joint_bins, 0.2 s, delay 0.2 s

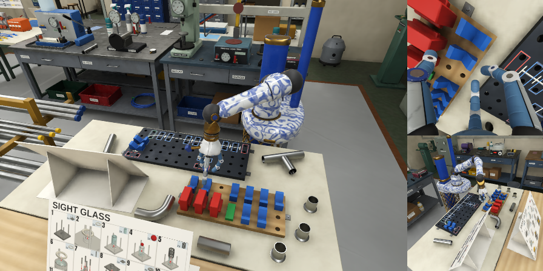R joints -19 60 -71 89 67 68 115, 579 -198 85, 17 -1 -99, -99 -3 -17, 66, tips 0 -82 146, 18 10 147, -18 10 147. Torso joints 538. Base. Camera 1293 -19 818, -77 -21 -60, -26 97 -1

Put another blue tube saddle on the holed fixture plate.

128 128 128 128 128 128 129 119 128 128 128 128 128 128 128 128 128 128 128 128 128
